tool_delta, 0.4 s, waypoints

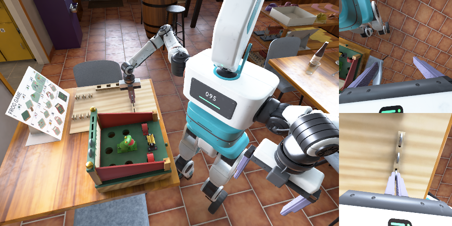R -231 885 943, 0 100 0, 97 0 22, 6. L 264 520 200, 0 100 0, 71 0 -70, 128. Base. Camera 939, 2 73 69, 100 -2 0

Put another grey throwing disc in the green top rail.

R460481428500500500494 L500500501 B500500500
